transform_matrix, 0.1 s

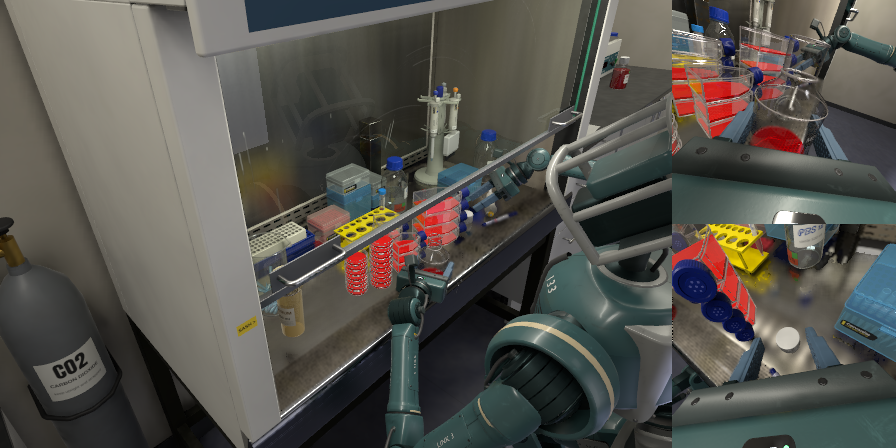R 521 -364 867, 57 52 -64, 68 -73 1, 58. L 435 -42 854, 34 -94 -6, -94 -34 -1, 71. Camera -94 741 1535, 64 -57 -51, -68 -73 -5
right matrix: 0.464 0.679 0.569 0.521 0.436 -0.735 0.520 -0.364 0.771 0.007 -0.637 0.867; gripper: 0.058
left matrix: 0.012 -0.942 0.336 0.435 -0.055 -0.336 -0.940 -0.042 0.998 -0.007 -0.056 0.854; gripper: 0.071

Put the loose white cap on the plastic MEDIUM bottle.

right matrix: 0.459 0.698 0.550 0.527 0.450 -0.716 0.533 -0.360 0.766 0.003 -0.642 0.853
left matrix: 0.010 -0.942 0.336 0.435 -0.055 -0.336 -0.940 -0.042 0.998 -0.009 -0.055 0.854; gripper: 0.062
